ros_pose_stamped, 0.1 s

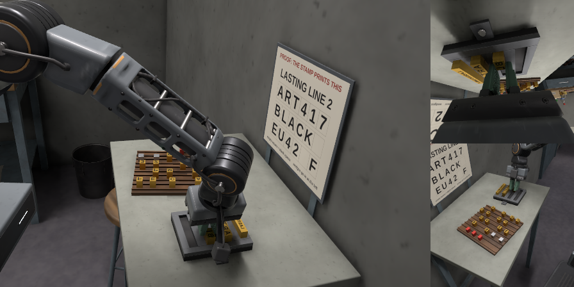R 571 30 905, -9 38 -92, -97 -24 -1, 15. Camera 512 -533 1369, 9 89 -45, 99 -6 8
pose: {position: {x: 0.5708, y: 0.0302, z: 0.9052}, orientation: {x: -0.771, y: 0.605, z: 0.156, w: 0.126}}
gripper: {position: 0.0148}

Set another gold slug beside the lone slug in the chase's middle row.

pose: {position: {x: 0.5709, y: 0.0302, z: 0.9042}, orientation: {x: -0.771, y: 0.605, z: 0.156, w: 0.126}}
gripper: {position: 0.0298}
